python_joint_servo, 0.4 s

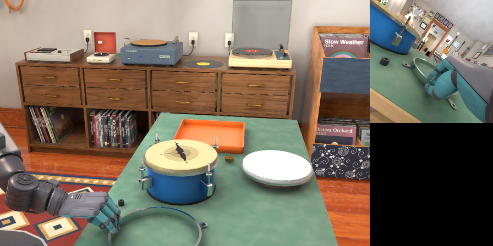R joints 63 72 194 79 -47 -91, 542 -601 20, 55 -7 -83, 80 -26 55, 6, tips 16 36 121, 20 60 122, 4 54 122, -12 53 118, -27 63 107. Torso joints 609. Base. Camera 504 -1436 592, 24 91 -35, 97 -25 0
arm.servo_j([1.100, 1.259, 0.194, 1.387, -0.821, -1.596])
arm.gripper.move(0.006)
arm.move_thumb(0.016, 0.036, 0.121)
arm.move_index(0.020, 0.060, 0.122)
arm.move_middle(0.004, 0.054, 0.122)
arm.move_ring(-0.012, 0.053, 0.118)
arm.move_little(-0.027, 0.063, 0.107)
torso.move(0.609)
base.move(0.000, 0.000, 0.000)

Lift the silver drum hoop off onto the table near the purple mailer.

arm.servo_j([1.101, 1.261, 0.193, 1.386, -0.822, -1.595])
arm.gripper.move(0.022)
arm.move_thumb(0.015, 0.029, 0.121)
arm.move_index(0.021, 0.070, 0.123)
arm.move_middle(0.004, 0.065, 0.123)
arm.move_ring(-0.012, 0.064, 0.119)
arm.move_little(-0.028, 0.071, 0.108)
